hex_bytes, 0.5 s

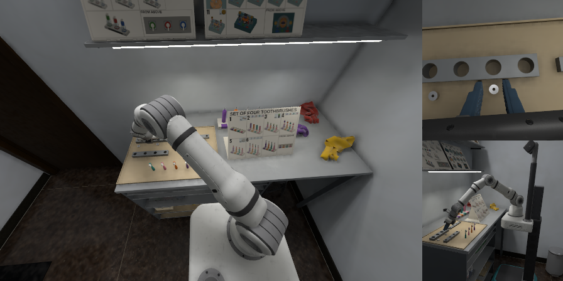R -359 692 579, -4 88 47, 99 0 10, 30. Base. Camera 759, 0 77 63, 100 0 0

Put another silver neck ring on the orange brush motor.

72C7FF98C800800800BAA800800800
